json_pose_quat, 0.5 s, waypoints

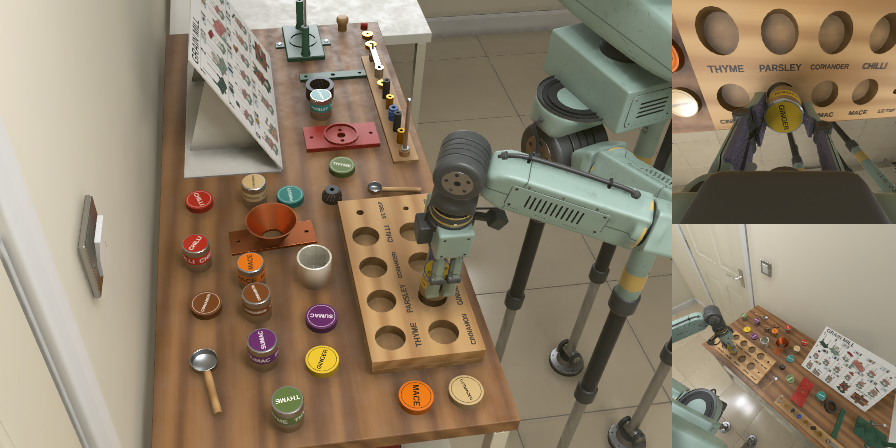R 534 125 940, -3 -12 -99, -26 -96 12, 44. Base. Camera 999 794 1817, -29 -66 -70, -92 39 1
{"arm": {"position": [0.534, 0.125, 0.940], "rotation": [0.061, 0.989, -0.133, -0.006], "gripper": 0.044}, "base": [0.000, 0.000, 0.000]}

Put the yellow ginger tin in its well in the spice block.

{"arm": {"position": [0.537, 0.125, 0.932], "gripper": 0.035}}
